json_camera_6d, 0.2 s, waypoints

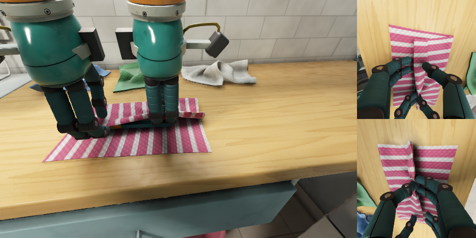R -27 -11 268, -3 68 73, 13 73 -67, 0, tips 0 -6 145, 12 6 147, -12 6 146. L -132 1 249, -3 68 73, -14 -73 67, 22, tips 0 20 146, 12 -19 147, -12 -19 146. Base. Head -11 35. Camera 1059, 0 -82 -57
{"right": {"position": [-0.027, -0.011, 0.268], "rotation": [0.991, -0.079, 0.113, 0.134, 0.729, -0.671], "gripper": 0.000, "thumb": [0.000, -0.006, 0.145], "index": [0.012, 0.006, 0.147], "middle": [-0.012, 0.006, 0.146]}, "left": {"position": [-0.132, 0.001, 0.249], "rotation": [-0.989, 0.088, -0.116, -0.144, -0.729, 0.669], "gripper": 0.022, "thumb": [0.000, 0.020, 0.146], "index": [0.012, -0.019, 0.147], "middle": [-0.012, -0.019, 0.146]}, "base": [0.000, 0.000, 0.000], "head": [-0.193, 0.609]}

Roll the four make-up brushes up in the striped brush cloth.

{"right": {"position": [-0.027, -0.016, 0.266], "rotation": [0.991, -0.078, 0.113, 0.134, 0.729, -0.671], "gripper": 0.000, "thumb": [0.000, 0.003, 0.141], "index": [0.012, -0.001, 0.144], "middle": [-0.012, 0.001, 0.144]}, "left": {"position": [-0.131, 0.000, 0.251], "rotation": [-0.989, 0.091, -0.120, -0.148, -0.732, 0.665], "gripper": 0.022, "thumb": [0.000, 0.020, 0.146], "index": [0.012, -0.018, 0.146], "middle": [-0.012, -0.019, 0.147]}, "base": [0.000, 0.000, 0.000], "head": [-0.193, 0.609]}
